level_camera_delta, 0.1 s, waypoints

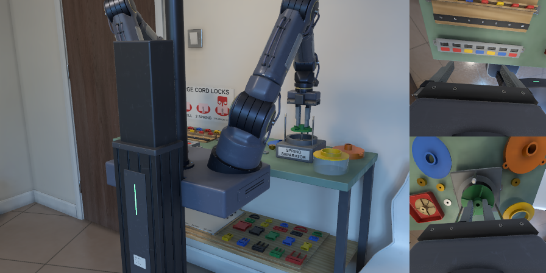R 360 315 1433, 0 100 0, 81 0 -58, 21. L -210 245 1687, 0 100 0, 81 0 -58, 110. Base. Camera 442, 0 24 97, 100 2 0

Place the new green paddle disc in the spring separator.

R500505500500500500490 L500500500 B501501500
